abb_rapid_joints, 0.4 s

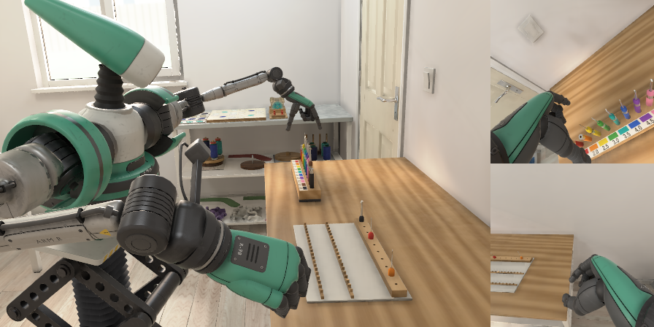R joints -32 87 51 98 118 -57 14, 512 -387 210, 1 60 -80, 100 -3 -1, 13, tips 15 27 124, 15 67 126, 6 44 74, -10 41 66, -21 39 60. L joints 106 97 -82 69 95 -67 -17, 426 700 193, 0 0 -100, -98 -21 0, 71, tips 15 12 123, 15 -106 124, 6 -44 75, -10 -41 66, -21 -39 59. Torso joints 201. Base. Camera 603 -880 522, -24 93 -28, 97 24 -5
T_ROB_R: MoveAbsJ [-32.4,86.8,51.4,97.8,117.5,-56.9,13.5], vmax, fine, tool0;
T_ROB_R: g_MoveTo 13.4;
T_ROB_R: Set_thumb [15.3,26.9,124.3];
T_ROB_R: Set_index [15.4,66.7,125.6];
T_ROB_R: Set_middle [6.5,43.8,74.0];
T_ROB_R: Set_ring [-9.7,40.5,65.7];
T_ROB_R: Set_little [-21.3,39.1,59.5];
T_ROB_L: MoveAbsJ [105.8,97.1,-81.6,69.2,95.1,-67.4,-17.3], vmax, fine, tool0;
T_ROB_L: g_MoveTo 71.5;
T_ROB_L: Set_thumb [14.7,11.9,123.0];
T_ROB_L: Set_index [15.5,-105.5,123.6];
T_ROB_L: Set_middle [6.0,-43.5,75.0];
T_ROB_L: Set_ring [-10.2,-40.5,65.9];
T_ROB_L: Set_little [-21.1,-39.4,59.4];
Set_torso [200.9];
Set_base [0.0,0.0,0.0];

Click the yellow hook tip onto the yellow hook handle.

T_ROB_R: Set_thumb [15.2,27.0,124.3];
T_ROB_R: Set_index [14.8,66.2,125.3];
T_ROB_R: Set_middle [6.4,43.7,74.0];
T_ROB_R: Set_ring [-9.8,40.6,65.6];
T_ROB_R: Set_little [-21.1,39.1,59.6];
T_ROB_L: MoveAbsJ [105.8,97.1,-81.6,69.1,95.1,-67.4,-17.4], vmax, fine, tool0;
T_ROB_L: g_MoveTo 44.1;
T_ROB_L: Set_thumb [14.9,-7.9,124.4];
T_ROB_L: Set_index [14.8,-86.6,125.7];
T_ROB_L: Set_middle [6.0,-43.6,74.8];
T_ROB_L: Set_ring [-10.4,-40.8,65.1];
T_ROB_L: Set_little [-21.3,-39.5,59.0];
Set_base [-0.1,0.0,0.0];
